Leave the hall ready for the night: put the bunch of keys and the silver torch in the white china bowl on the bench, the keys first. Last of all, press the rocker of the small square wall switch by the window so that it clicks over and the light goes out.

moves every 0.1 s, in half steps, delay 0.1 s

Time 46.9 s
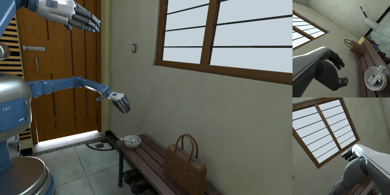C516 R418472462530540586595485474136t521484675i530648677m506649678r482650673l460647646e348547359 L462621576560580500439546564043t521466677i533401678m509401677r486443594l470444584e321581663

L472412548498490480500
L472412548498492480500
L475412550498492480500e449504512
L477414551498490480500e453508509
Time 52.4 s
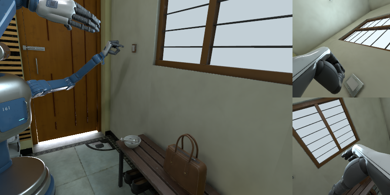C516 R418473462530540586595485474136t521484675i530648677m506649678r482650673l460647646e348547359 L441488660592490537496593536000t532436616i524427678m509438610r486443598l468445586e297589668

L513494510t498502498i500504499m500500496
L526492520r500500499
L538490530499500502500i500501500
L544490531
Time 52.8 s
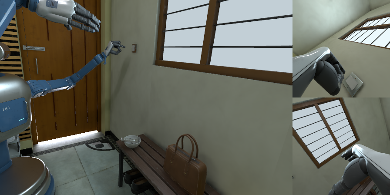C516 R418473462530540586595485474136t521484675i530648677m506649678r482650673l460647646e348547359 L445487664592490537495593536000t530437614i524431677m509438606r486443594l469445585e300588668

L543492530
L536492526
L526494520
L514494511
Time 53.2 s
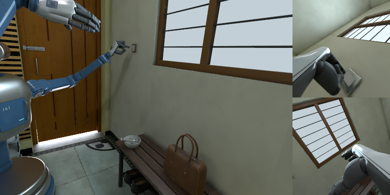C516 R418473462530540586595485474136t521484675i530648677m506649678r482650673l460647646e348547359 L455487670592491537495593536000t530437614i524432677m509438606r486443594l469445585e306583667

L502494504500500500500
hold
hold
hold
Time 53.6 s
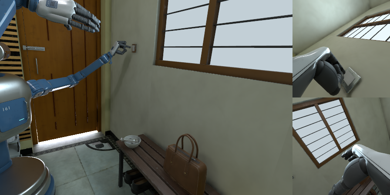C516 R417472462530540586595485474136t521484675i530648677m506649678r482650673l460647646e348547359 L457486672593491537495593536000t530437614i524432677m509438606r486443594l469445585e308582667

L497496498
L502496501
L505496503501500498500
L505494503
L503494502
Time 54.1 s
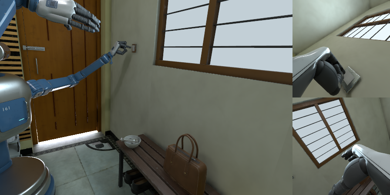C516 R418473462530540586595485474136t521484675i530648677m506649678r482650673l460647646e348547359 L458487672592491537495593536000t530437614i524432677m509438606r486443594l469445585e308581667

L503494502
L504496505
L504496505
L503496502
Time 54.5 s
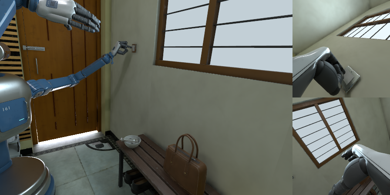C516 R418473462530540586595485474136t521484675i530648677m506649678r482650673l460647646e348547359 L460487674592490537495593536000t530437614i524432677m509438606r486443594l469445585e310580666

L503494502
L504494505
L505496503
L504496500
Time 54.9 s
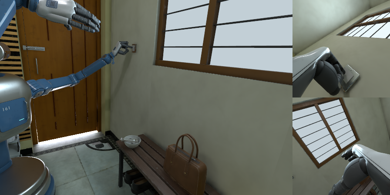C516 R418473462530540586595485474136t521484675i530648677m506649678r482650673l460647646e348547359 L462486675592490537496593536000t530437614i524432677m509438606r486443594l469445585e311579666

L503496502
L504496505
L495496497
hold
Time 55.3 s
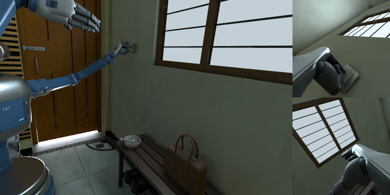C516 R417472462530540586595485474136t521484675i530648677m506649678r482650673l460647646e348547359 L463486676593490537496593536000t530438614i525433676m509438606r486443594l469445585e311578666

Li500499500
hold
hold
hold
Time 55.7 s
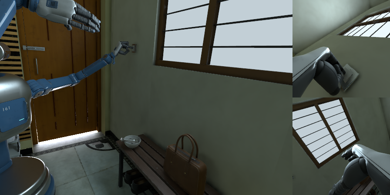C516 R418473462530540586595485474136t521484675i530648677m506649678r482650673l460647646e348547359 L463486676592490537496593536000t530438614i525435676m509438606r486443594l469445585e311578666

L482496487
L467496478i499498501
L452498467
L440498460i500497501
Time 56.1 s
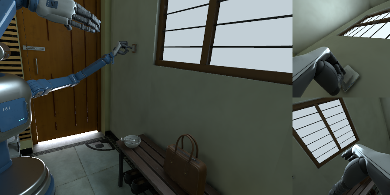C516 R418473462530540586595485474136t521484675i530648677m506649678r482650673l460647646e348547359 L460487674592490537495593536000t530438614i525435676m509438606r486443594l469445585e309580666

L434504454
L430508454i500499500
L433516456
L440522460
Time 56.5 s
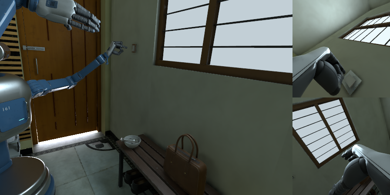C516 R418473462530540586595485474136t521484675i530648677m506649678r482650673l460647646e348547359 L445489664592490537495593536000t530438614i525432677m509438606r486443594l469445585e298589668

L454522468
L464520474
L476514481
L486508489
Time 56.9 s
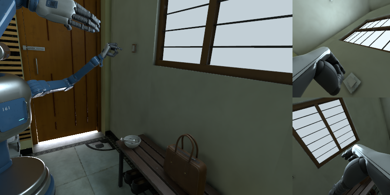C516 R418472462530540586595485474136t521484675i530648677m506649678r482650673l460647646e348547359 L436494658592490537495593536000t530438614i525432677m509438606r486443594l469445585e292593668

L493502496
hold
L497496498
hold
